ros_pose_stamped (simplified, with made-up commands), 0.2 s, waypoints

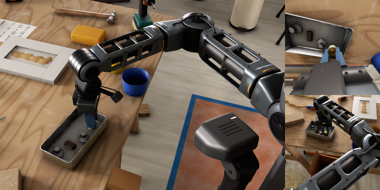R 847 13 915, -1 0 -100, 27 -96 0, 22. Camera 500 580 1690, 22 -67 -71, -94 -35 4
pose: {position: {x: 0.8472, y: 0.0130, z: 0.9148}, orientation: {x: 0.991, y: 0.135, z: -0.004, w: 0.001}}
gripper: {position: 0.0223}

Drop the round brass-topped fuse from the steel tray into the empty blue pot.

pose: {position: {x: 0.8416, y: -0.0111, z: 0.9723}, orientation: {x: 0.991, y: 0.135, z: -0.007, w: 0.004}}
gripper: {position: 0.0123}
